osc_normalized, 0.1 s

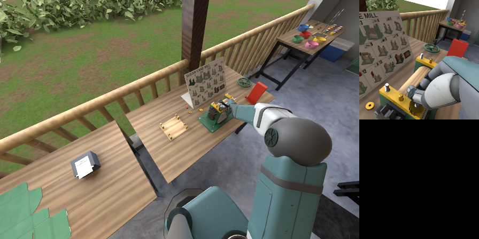R 478 545 973, -13 48 -86, 96 28 1, 0, tips 29 52 118, 18 48 119, 7 46 59. Base. Head 60 57. Camera -25 235 1628, 27 47 -84, 86 -50 0

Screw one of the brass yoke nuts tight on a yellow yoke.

[0.000, 0.000, 0.000, 0.000, 0.000, 0.000, 0.83, 0.000, 0.000, 0.000, 0.000, 0.000, 0.000, 0.000, -0.011, 0.023, 0.000, 0.000, 0.000, 0.000, 0.000]
